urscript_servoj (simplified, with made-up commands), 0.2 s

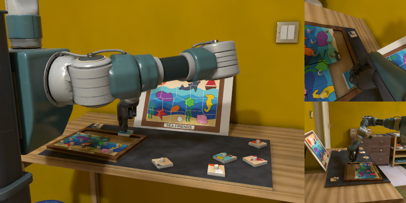R joints 98 50 -110 123 59 -48 49, 481 -50 73, 0 0 -100, 79 61 0, 2, tips 17 38 124, 23 52 125, 6 60 125, -10 41 57, -22 41 52. Torso joints 603. Base. Camera -539 -505 432, 92 31 -23, 31 -95 -2
servoj([1.7125, 0.8657, -1.9189, 2.1400, 1.0310, -0.8332, 0.8501])
rq_move(249)
set_thumb([0.017, 0.038, 0.124])
set_index([0.023, 0.052, 0.125])
set_middle([0.006, 0.060, 0.125])
set_ring([-0.010, 0.041, 0.057])
set_little([-0.022, 0.041, 0.052])
set_torso([0.603])
set_base([0.000, 0.000, 0.0000])

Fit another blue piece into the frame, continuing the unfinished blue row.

servoj([1.6855, 0.7822, -1.9081, 2.1679, 0.9488, -0.8826, 0.9847])
rq_move(255)
set_thumb([0.015, 0.048, 0.121])
set_index([0.023, 0.051, 0.125])
set_middle([0.006, 0.052, 0.122])
set_ring([-0.010, 0.042, 0.056])
set_little([-0.021, 0.041, 0.051])
set_torso([0.600])
set_base([0.000, 0.000, -0.0002])
